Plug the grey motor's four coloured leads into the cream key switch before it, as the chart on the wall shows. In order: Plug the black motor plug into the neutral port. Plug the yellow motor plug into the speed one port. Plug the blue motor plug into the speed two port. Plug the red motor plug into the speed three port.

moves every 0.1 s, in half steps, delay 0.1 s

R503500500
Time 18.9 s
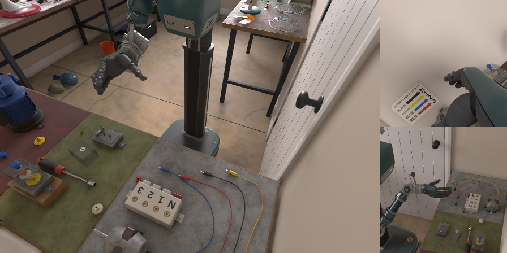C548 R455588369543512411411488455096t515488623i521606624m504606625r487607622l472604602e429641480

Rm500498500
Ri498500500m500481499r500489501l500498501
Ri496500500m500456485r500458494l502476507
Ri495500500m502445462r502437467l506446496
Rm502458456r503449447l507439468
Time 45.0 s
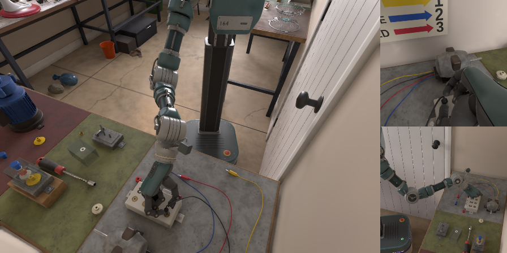C548 R486647303534581453418502444008t515531606i518564608m507544566r490543558l478541552e479625421

R504494502533498525500t501500500m500499505r500501503l501498503
R501496502531500526500t501500500m500499504r500501503
R503496500531500526500r500500502l501499503
R503496500533500525500
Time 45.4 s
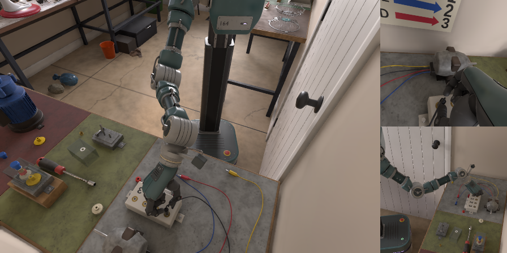C548 R486646303519595474418501443008t517531606i518563608m507543573r490542564l479538557e482617412

R501496502532500523500m499500501r500499501
R501496502519500518500r500499501l500501501
Rm500500501
hold
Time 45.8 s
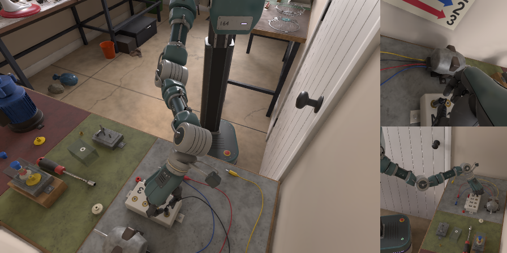C548 R486646304504600494418500443008t517531606i518563608m506543574r490540565l479538559e488608404

hold
hold
R503498500t500503500i500497499
R502500499t500505500i500494500
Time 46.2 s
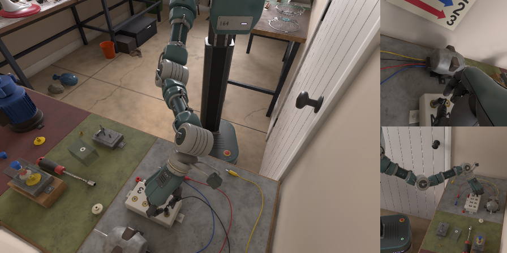C548 R486646304503600494418499443008t517531606i518563608m507543574r490540566l479539559e488608404

Ri501494500
R501502502i500495500
R503504503
R503508503t500501500i500499500
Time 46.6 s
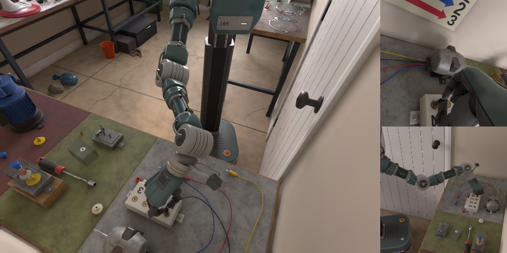C548 R486647303503600494418499443000t517536606i518557608m507543574r490540566l479539559e488607403

R501510502t500502500
R501510502t500501500
R503512503t501501498i501496498m500500499r500500499
R501518504502500499500t501505496i502491496m500500497r500500497l500500498
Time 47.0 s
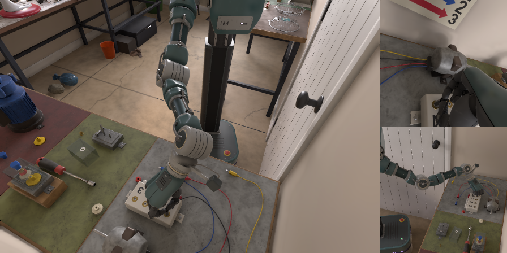C548 R486648303503600493418499443000t517537606i519556608m507543574r490540566l479539559e488608404

R499524506t501510494i502488494l501500497
R501530507t501512494i502488494m500500497r500500497
R501532507m500500497r500500497l501501497
R502528506m500500497r500500497
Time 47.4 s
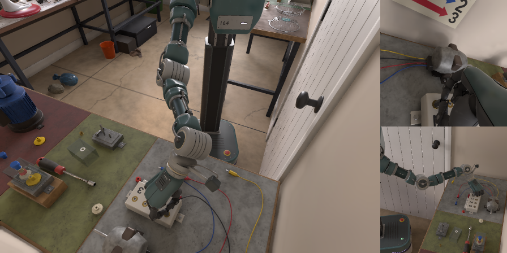C548 R485650303504600493418499443000t517536605i520555606m507543571r490540562l479539557e488608404

R505510506m500500497r500500497l500500498
R504500505m500500497r500501497l500500498
R504498505
R504498505m500500497r500501498l500501498
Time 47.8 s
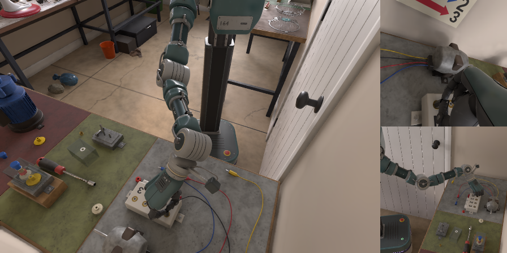C548 R485650303504600494418500443000t517536605i519555607m507543567r490540559l479540554e489607403

Rt502511495i502489494m500500497r500501498l500501498
Rt502509496i502490495
Rt502508496i502491496m500501499
R505498503t501504498i500495497m500500502r499500502l500500501
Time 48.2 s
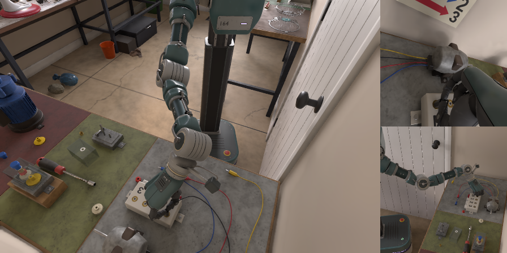C548 R485649303504600494418500443000t518537606i520555608m507543564r490541557l479541552e489608403

R502494506t500497501i498504499m500500506r500499504l500499503
R494486521t499491502i496512500m500501508r500499508l501498507e478510510
R487476541500498500500t499490502i497513500m500500506l501499506
R496472568501492502500i498509501m499500505
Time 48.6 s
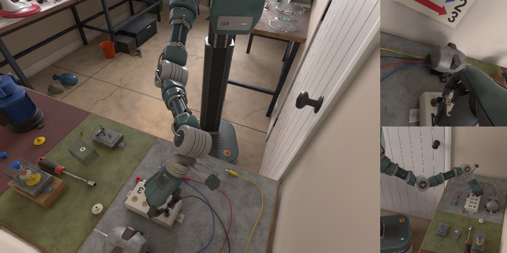C548 R485648306504600494418500443006t518532607i519562607m507544570r490540563l479539556e487609404

R517474584504488505500t500497499r500500502l500500502
R545488585505484506500m500500502
R572500573507482505500
R589510557507482505500
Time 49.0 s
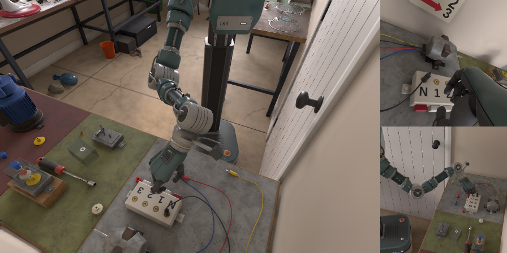C548 R489644321501600496423498436014t517527607i517567608m506544574r490540566l479539559e479618414

R598514545507484505500e529518510
R599518536507484505500e534512504
R599520533504484505500e538512503
R599520533504482505500
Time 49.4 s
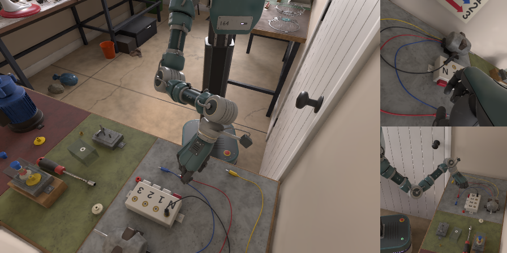C548 R508647330498600500431499427014t517527606i517567608m506544574r490540566l479539559e484623417

R600520535507482505500
R599518533507484505500
R595518532505484506500
R584516528504484505500
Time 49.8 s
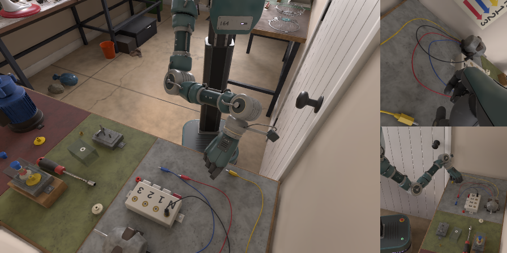C548 R528651336494600503440499420014t517527606i517567608m506544574r490540566l479539559e494626418

R568514524504484505500
R540508514504490502500
R515502506
hold
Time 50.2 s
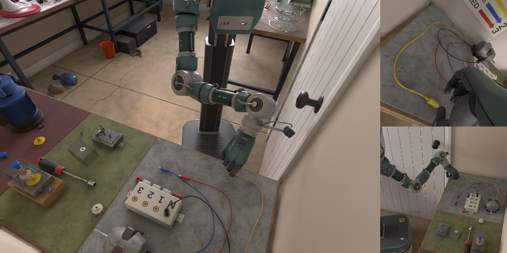C548 R539654340491599505448500415014t517527606i517567608m506544574r490540566l479539559e501626419

R501498502
R501502502
R501520502
R500540503e493506508
R500546503
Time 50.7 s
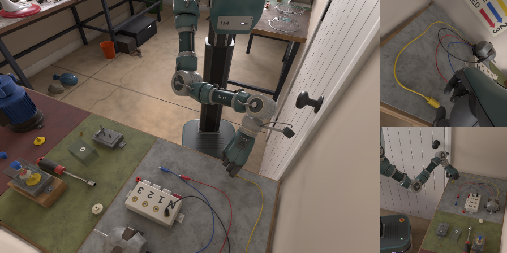C548 R539655340491599506448500415014t517527606i517567608m506544574r490540566l479539559e501627419

R500540503
R501530502
R501522502
R501512502
